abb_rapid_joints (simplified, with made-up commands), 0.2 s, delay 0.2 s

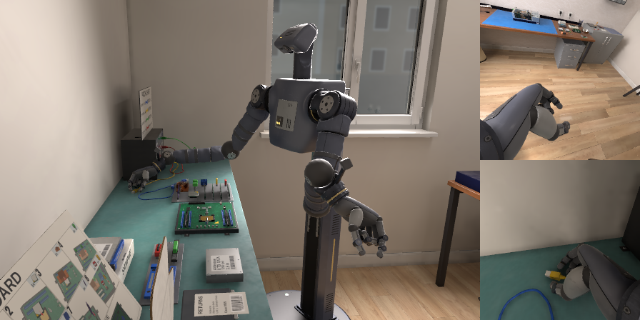R joints 12 32 14 64 69 -40 10, 603 -489 15, 48 57 -67, 77 -64 0, 17, tips 15 25 124, 15 69 125, 7 43 74, -10 40 66, -22 39 59. L joints 19 9 43 108 -50 -98 113, 339 647 170, 37 62 -70, 92 -34 19, 17, tips 15 -24 124, 15 -69 125, 6 -43 74, -9 -40 65, -22 -39 59. Torso joints 789. Base. Camera 980 1168 577, -48 -84 -25, -87 49 1
T_ROB_R: MoveAbsJ [12.1,32.2,13.9,63.9,68.5,-39.6,10.4], v10, fine, tool0;
T_ROB_R: g_MoveTo 16.8;
T_ROB_R: Set_thumb [15.2,24.5,124.4];
T_ROB_R: Set_index [15.2,69.4,125.1];
T_ROB_R: Set_middle [6.6,43.2,73.7];
T_ROB_R: Set_ring [-9.6,40.5,65.6];
T_ROB_R: Set_little [-21.7,39.4,59.1];
T_ROB_L: MoveAbsJ [19.2,9.3,42.9,108.3,-49.8,-98.4,113.4], v10, fine, tool0;
T_ROB_L: g_MoveTo 16.9;
T_ROB_L: Set_thumb [15.2,-24.4,124.3];
T_ROB_L: Set_index [15.2,-69.5,125.3];
T_ROB_L: Set_middle [6.1,-43.0,73.8];
T_ROB_L: Set_ring [-9.4,-39.6,65.5];
T_ROB_L: Set_little [-21.5,-38.7,59.3];
Set_torso [788.7];
Set_base [0.0,0.0,0.0];

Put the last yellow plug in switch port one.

T_ROB_R: MoveAbsJ [12.2,32.1,13.9,63.7,68.6,-39.5,10.3], v10, fine, tool0;
T_ROB_R: g_MoveTo 10.0;
T_ROB_R: Set_thumb [15.2,29.5,124.3];
T_ROB_R: Set_index [15.2,65.4,125.1];
T_ROB_R: Set_middle [6.6,43.3,73.9];
T_ROB_R: Set_ring [-9.6,40.6,65.1];
T_ROB_R: Set_little [-21.5,39.7,58.4];
T_ROB_L: g_MoveTo 16.8;
T_ROB_L: Set_thumb [15.2,-24.5,124.3];
T_ROB_L: Set_index [14.9,-69.8,125.6];
T_ROB_L: Set_middle [6.0,-43.2,74.1];
T_ROB_L: Set_ring [-9.5,-39.7,64.7];
T_ROB_L: Set_little [-21.4,-38.7,59.4];
